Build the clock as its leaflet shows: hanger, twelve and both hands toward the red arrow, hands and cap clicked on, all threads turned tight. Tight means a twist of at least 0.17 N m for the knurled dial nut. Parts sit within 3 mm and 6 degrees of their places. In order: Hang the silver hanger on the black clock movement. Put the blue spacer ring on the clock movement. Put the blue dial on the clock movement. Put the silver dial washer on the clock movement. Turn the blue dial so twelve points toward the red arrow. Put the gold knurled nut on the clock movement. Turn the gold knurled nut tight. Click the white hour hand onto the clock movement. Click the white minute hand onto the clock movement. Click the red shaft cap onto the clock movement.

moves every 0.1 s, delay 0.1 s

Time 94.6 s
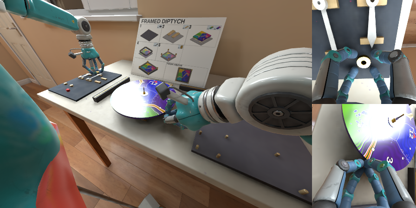C539 R510551304457571556579500561005t500491623i508500623m500509623r491500623e584518223 L413559402500600500404500472036t500525623i525500623m500475623r475500623e399482335 E542539

R499499501
L499502499t500496500i496500500m500504500r504500500
Ri502500501 Lt500495500i495500500m500505500
Ri503500501 L499502499500500500500t500495500
R498499501 Lt500495500i495500500m500505500r505500500
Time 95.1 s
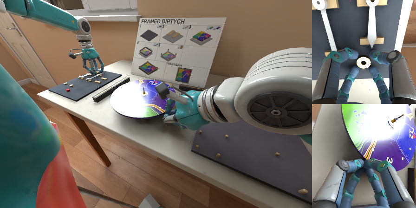C539 R510551304457571556579500561005t500491623i507500622m500509623r491500623e583518223 L412559402500600500404500472030t500522623i522500623m500478623r478500623e399483335 E542539

Lt500495500i495500500m500505500
L500501500t500495500i495500500m500505500r505500500
Ri504500502 Lt500495500i495500500m500505500r505500500
L500502500t500499499i498500499m500502499r501500499
Ri505500503 Lt500495497i493500497m500507497r506500497
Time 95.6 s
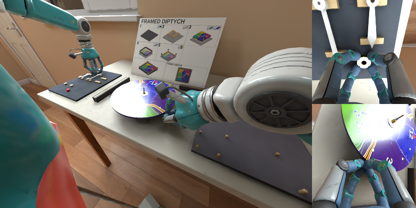C539 R510551304457571556579500561005t500491623i507500622m500509623r491500623e583518223 L412559402500600500404500472022t500517624i518500624m500482624r482500624e399482335 E542539

Lt500492495i489500494m500512494r511500494
L499501500t500490495i486500493m500514493r513500493
Ri506500503 Li487500494r513500494
Lm500513494
Ri507500503 L499501500r512500495
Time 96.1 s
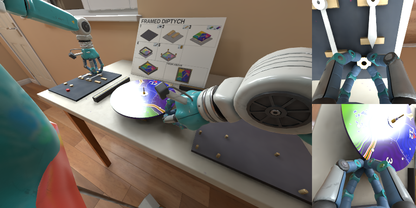C539 R510551304457571556579500561005t500491623i507500622m500509623r491500623e583518223 L413559402500600500404500472020t500516622i516500623m500483623r483500622e399483335 E542539

hold
Ri507500503
hold
Ri508500503 L499499500
L499498500
L500496499
Ri509500504 L501490498
L503483497
